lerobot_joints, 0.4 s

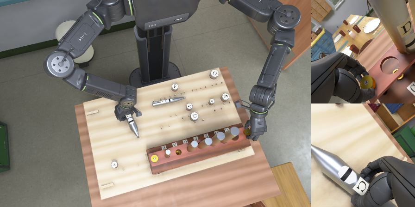R joints 95 53 -133 118 -118 70 -26, 403 -269 34, -5 32 -95, 15 -93 -32, 31, tips 12 17 104, 20 61 105, 5 61 105, -9 35 47, -18 35 43. L joints 91 41 -106 82 66 -46 47, 652 210 157, 0 0 -100, -99 12 1, 22, tips 15 -21 104, 20 -57 106, 4 -55 104, -8 -33 50, -18 -33 44. Torso joints 872. Base. Camera 753 -219 1133, -32 8 -94, 27 96 -1
{"right_j1.pos": 94.9, "right_j2.pos": 53.4, "right_j3.pos": -133.0, "right_j4.pos": 117.8, "right_j5.pos": -117.6, "right_j6.pos": 70.4, "right_j7.pos": -25.8, "right_grip.pos": 39, "right_thumb_x.pos": 12.5, "right_thumb_y.pos": 16.8, "right_thumb_z.pos": 104.3, "right_index_x.pos": 19.8, "right_index_y.pos": 60.6, "right_index_z.pos": 105.2, "right_middle_x.pos": 5.3, "right_middle_y.pos": 60.7, "right_middle_z.pos": 105.0, "right_ring_x.pos": -8.8, "right_ring_y.pos": 35.1, "right_ring_z.pos": 46.9, "right_little_x.pos": -18.4, "right_little_y.pos": 34.9, "right_little_z.pos": 42.7, "left_j1.pos": 91.3, "left_j2.pos": 41.3, "left_j3.pos": -106.1, "left_j4.pos": 81.9, "left_j5.pos": 66.1, "left_j6.pos": -46.3, "left_j7.pos": 46.7, "left_grip.pos": 27, "left_thumb_x.pos": 15.0, "left_thumb_y.pos": -21.4, "left_thumb_z.pos": 104.1, "left_index_x.pos": 19.6, "left_index_y.pos": -57.0, "left_index_z.pos": 105.7, "left_middle_x.pos": 4.4, "left_middle_y.pos": -54.9, "left_middle_z.pos": 104.3, "left_ring_x.pos": -8.3, "left_ring_y.pos": -33.2, "left_ring_z.pos": 49.7, "left_little_x.pos": -18.0, "left_little_y.pos": -33.3, "left_little_z.pos": 44.5, "t1.pos": 872.2, "forward.pos": 0.0, "left.pos": 0.0, "turn_left.pos": 0.0}

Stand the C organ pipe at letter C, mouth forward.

{"right_j1.pos": 95.0, "right_j2.pos": 53.5, "right_j3.pos": -133.1, "right_j4.pos": 117.9, "right_j5.pos": -117.6, "right_j6.pos": 70.4, "right_j7.pos": -25.8, "right_grip.pos": 21, "right_thumb_x.pos": 13.7, "right_thumb_y.pos": 34.2, "right_thumb_z.pos": 99.8, "right_index_x.pos": 18.9, "right_index_y.pos": 51.2, "right_index_z.pos": 103.3, "right_middle_x.pos": 5.3, "right_middle_y.pos": 51.7, "right_middle_z.pos": 103.0, "right_ring_x.pos": -9.0, "right_ring_y.pos": 35.2, "right_ring_z.pos": 46.8, "right_little_x.pos": -18.1, "right_little_y.pos": 34.9, "right_little_z.pos": 42.6, "left_j1.pos": 90.6, "left_j2.pos": 42.2, "left_j3.pos": -104.8, "left_j4.pos": 79.9, "left_j5.pos": 74.6, "left_j6.pos": -42.1, "left_j7.pos": 30.1, "left_grip.pos": 8, "left_thumb_x.pos": 15.0, "left_thumb_y.pos": -50.4, "left_thumb_z.pos": 92.1, "left_index_x.pos": 17.7, "left_index_y.pos": -37.0, "left_index_z.pos": 98.7, "left_middle_x.pos": 4.4, "left_middle_y.pos": -43.0, "left_middle_z.pos": 99.3, "left_ring_x.pos": -8.3, "left_ring_y.pos": -34.3, "left_ring_z.pos": 48.5, "left_little_x.pos": -17.9, "left_little_y.pos": -34.3, "left_little_z.pos": 43.1, "t1.pos": 872.2, "forward.pos": 0.2, "left.pos": 0.0, "turn_left.pos": 0.0}
